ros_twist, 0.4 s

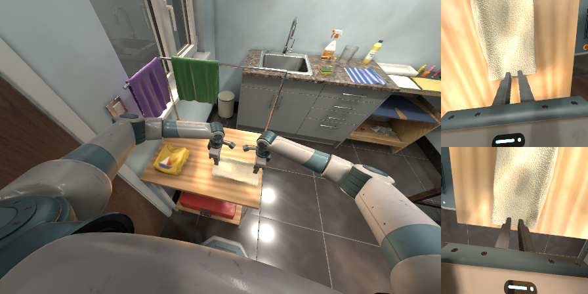R 582 -76 870, 0 0 -100, 100 0 0, 18. L 581 153 870, 0 0 -100, -100 0 0, 17. Base. Head 14 52. Camera 130 19 1619, 59 15 -79, 24 -97 0

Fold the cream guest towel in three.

right_twist: {linear: {x: -0.013, y: 0.007, z: -0.059}, angular: {x: -0.01, y: 0.00, z: 0.00}}
right_gripper: {position: 0.011}
left_twist: {linear: {x: -0.010, y: -0.007, z: -0.061}, angular: {x: 0.00, y: -0.02, z: 0.00}}
left_gripper: {position: 0.010}
cmd_vel: {linear: {x: 0.000, y: 0.000}, angular: {z: 0.000}}
head: {pan: 0.00, tilt: 0.00}
